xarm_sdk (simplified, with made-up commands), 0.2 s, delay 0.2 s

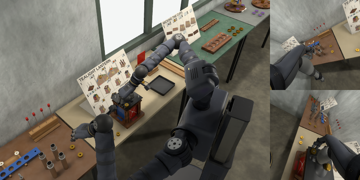R 464 -46 188, 0 0 -100, 58 82 0, 27, tips 15 25 124, 24 68 126, 6 68 125, -10 41 61, -22 40 56. L 443 343 347, 0 0 -100, -100 0 0, 96, tips 15 12 123, 21 -106 124, 4 -106 125, -13 -107 122, -28 -104 102. Base. Camera -26 826 1287, 32 -64 -70, -90 -45 0
right.set_servo_cartesian([464.0, -46.0, 187.6, -179.9, -0.1, 144.8])
right.set_gripper_position(243)
right.move_thumb(15.1, 25.2, 124.3)
right.move_index(23.9, 67.8, 125.6)
right.move_middle(6.3, 67.6, 125.0)
right.move_ring(-10.3, 40.7, 61.0)
right.move_little(-21.7, 39.6, 55.9)
left.set_servo_cartesian([442.7, 343.5, 347.0, 179.9, 0.0, -89.9])
left.set_gripper_position(850)
left.move_thumb(15.0, 12.0, 123.1)
left.move_index(21.1, -105.7, 124.2)
left.move_middle(4.0, -106.2, 125.3)
left.move_ring(-12.6, -106.9, 121.5)
left.move_little(-28.2, -104.4, 102.2)
base.move(0.0, 0.0, 0.0)

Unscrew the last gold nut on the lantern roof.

right.set_servo_cartesian([463.9, -45.0, 187.0, -179.7, -0.2, 105.5])
right.set_gripper_position(247)
right.move_thumb(14.6, 25.7, 124.4)
right.move_index(23.4, 67.6, 125.6)
right.move_middle(6.3, 67.7, 124.9)
right.move_ring(-9.8, 39.5, 65.4)
right.move_little(-21.2, 38.9, 59.4)
left.set_servo_cartesian([442.6, 343.4, 347.2, 179.9, 0.0, -90.0])
base.move(0.1, 0.2, 0.0)
